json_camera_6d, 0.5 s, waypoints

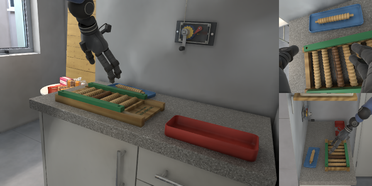R -145 -98 844, 11 62 78, 71 50 -50, 122, tips 0 -74 177, 15 70 178, -15 70 178. Base. Camera 291, 7 -96 -29
{"arm": {"position": [-0.145, -0.098, 0.844], "rotation": [0.698, -0.605, 0.382, 0.707, 0.500, -0.500], "gripper": 0.122, "thumb": [0.000, -0.074, 0.177], "index": [0.015, 0.070, 0.178], "middle": [-0.015, 0.070, 0.178]}, "base": [0.000, 0.000, 0.000]}

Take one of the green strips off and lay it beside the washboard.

{"arm": {"position": [-0.169, -0.067, 0.777], "rotation": [0.992, -0.105, -0.067, 0.016, 0.642, -0.767], "gripper": 0.087, "thumb": [0.000, -0.060, 0.177], "index": [0.015, 0.047, 0.178], "middle": [-0.015, 0.047, 0.178]}, "base": [0.000, 0.000, 0.000]}
